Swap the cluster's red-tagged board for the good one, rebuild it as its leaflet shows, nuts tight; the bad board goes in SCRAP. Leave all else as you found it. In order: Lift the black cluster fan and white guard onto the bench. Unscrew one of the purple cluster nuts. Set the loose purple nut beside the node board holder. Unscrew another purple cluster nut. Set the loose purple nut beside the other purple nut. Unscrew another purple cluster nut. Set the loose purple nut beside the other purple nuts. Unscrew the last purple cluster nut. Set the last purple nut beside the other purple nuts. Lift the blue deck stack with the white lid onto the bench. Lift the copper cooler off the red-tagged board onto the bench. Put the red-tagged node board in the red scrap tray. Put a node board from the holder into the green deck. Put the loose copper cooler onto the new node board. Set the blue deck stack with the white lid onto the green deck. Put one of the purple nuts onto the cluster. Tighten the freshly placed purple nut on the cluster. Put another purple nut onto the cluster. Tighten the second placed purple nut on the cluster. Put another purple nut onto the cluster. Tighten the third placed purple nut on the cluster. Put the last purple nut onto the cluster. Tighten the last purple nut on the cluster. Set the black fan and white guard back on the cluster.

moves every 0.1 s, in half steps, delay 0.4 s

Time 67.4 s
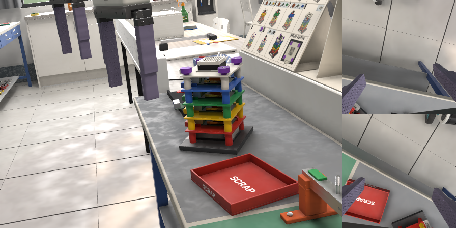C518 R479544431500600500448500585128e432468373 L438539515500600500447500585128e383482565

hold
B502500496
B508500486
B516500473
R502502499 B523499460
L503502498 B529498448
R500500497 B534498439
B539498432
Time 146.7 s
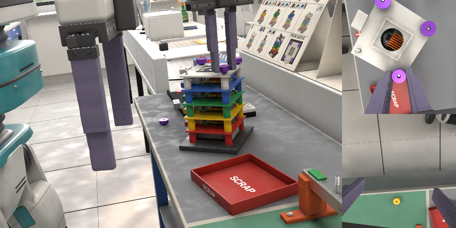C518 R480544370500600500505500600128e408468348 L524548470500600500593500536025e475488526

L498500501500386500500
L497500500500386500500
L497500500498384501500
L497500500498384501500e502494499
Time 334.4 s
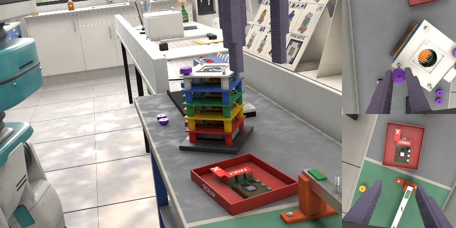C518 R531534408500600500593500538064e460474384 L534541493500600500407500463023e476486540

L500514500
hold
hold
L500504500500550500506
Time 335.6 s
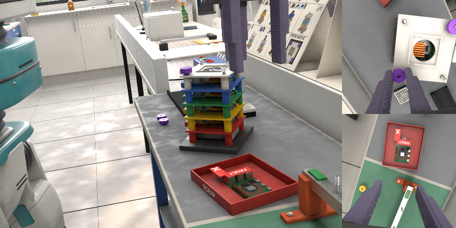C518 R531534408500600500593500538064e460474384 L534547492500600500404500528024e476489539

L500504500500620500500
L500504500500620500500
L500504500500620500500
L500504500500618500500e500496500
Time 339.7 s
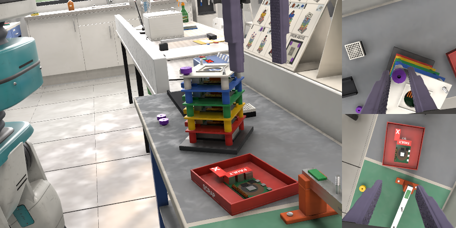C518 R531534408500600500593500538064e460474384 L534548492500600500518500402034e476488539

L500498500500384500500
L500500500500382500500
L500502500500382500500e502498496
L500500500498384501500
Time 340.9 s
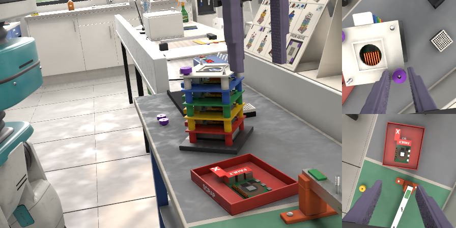C518 R531534408500600500593500538064e460474384 L534548491500600500531500595034e476488539

L500500500500384500500
L500498500500384500500
L498502501500386500500e501496502
L499500498500422500500
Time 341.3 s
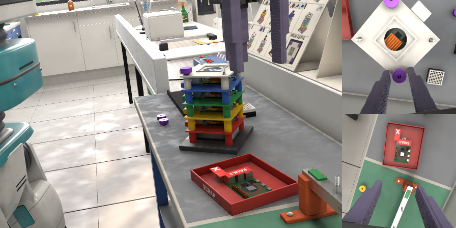C518 R531534408500600500593500538064e460474384 L534548491500600500446500584034e476489539

L500498500500468500500
hold
hold
L500500500500502500487
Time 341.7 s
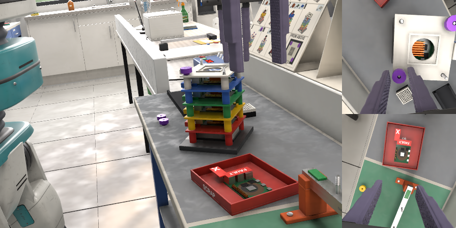C518 R531534408500600500593500538064e460474384 L534548491500600500401500513034e476488539

hold
hold
hold
L500500500500504500500
L500500500500540500500
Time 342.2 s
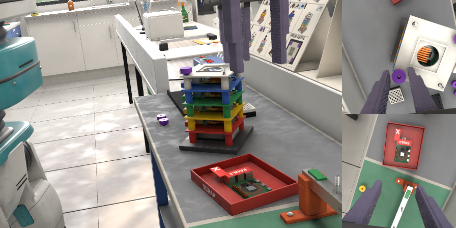C518 R531534408500600500593500538064e460474384 L534548491500600500400500499034e476488539

L500500500500586500500
L500500500500610500500
L500500500500616500500
L500500500500616500500
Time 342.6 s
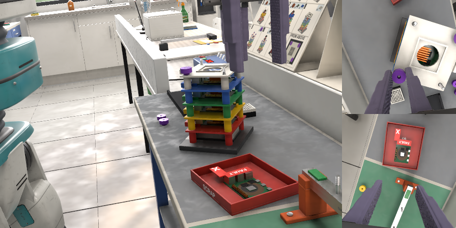C518 R531534408500600500593500538064e460474384 L534548491500600500400500500025e476488539

L500500500500616500500e502494499
L500500500500618500500
L500500500500618500500
L502500499500618500500
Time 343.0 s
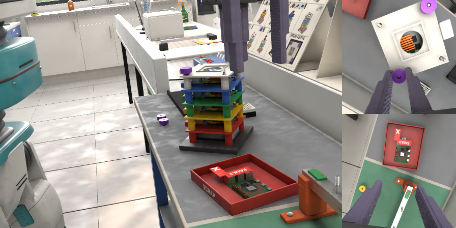C518 R531534408500600500593500538064e460474384 L534548491500600500427500568025e476489539

L502500499500616500500
L502500499500616500500e499494498
L502500499500618500500
L502500499500618500500
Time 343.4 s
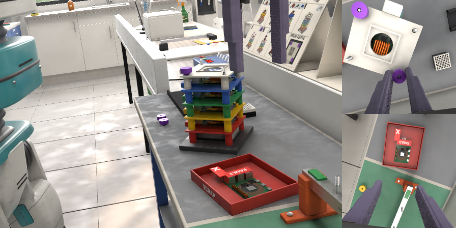C518 R531534408500600500593500538064e460473384 L534548492500600500506500600025e476488539

L502500499500618500500
L502500499500618500500e498494501
L502500499500616500500
L500500497500616500500
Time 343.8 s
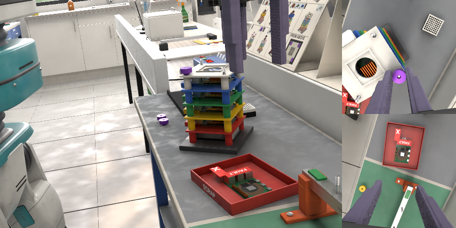C518 R531534408500600500593500538064e460474384 L534548492500600500581500559025e476488539

L499500498500618500500
L499500498500618500500
L499500498500616500500e500494503
L499500498500616500500
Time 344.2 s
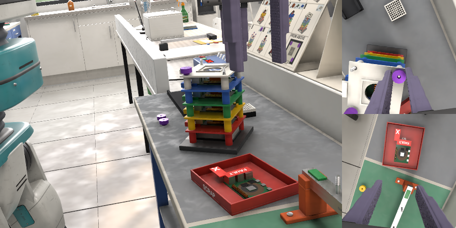C518 R531534408500600500593500538064e460474384 L534548492500600500597500475025e476487539

L499500498500618500500
L499500498500618500500
L499500498501614502500
L500500500501578502500
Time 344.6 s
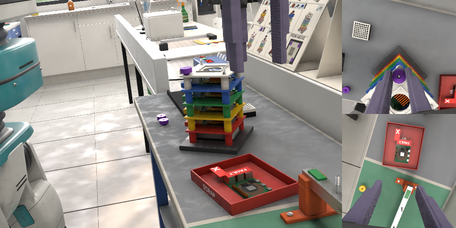C518 R531534408500600500593500538064e460474384 L534548492501600500542500409025e476488539

L500500500500532500500
hold
hold
L500500500500498500514
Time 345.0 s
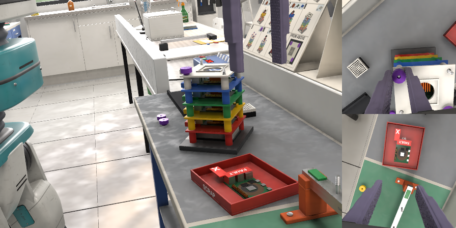C518 R531534408500600500593500538064e460474384 L534548491500600500457500410025e476488539

L500500500500500500508
L500500500500500500500
Le500492500
hold
hold
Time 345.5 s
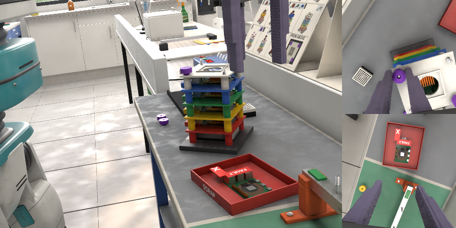C518 R531534408500600500593500538064e460474384 L534548491500600500445500416025e476488539

L500498500500482500500
L500498500500436500500
L500500500500398500500
L500502500500386500500
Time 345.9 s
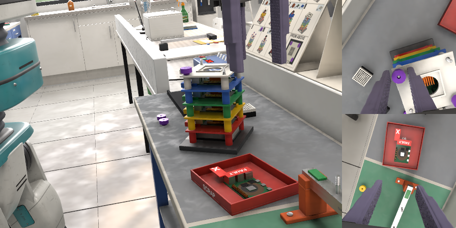C518 R531534408500600500593500538064e460474384 L534548491500600500445500416033e476487539

L500500500500384500500e498498501
L500500500500382500500
L500500500500382500500
L500500500500384500500e498498501
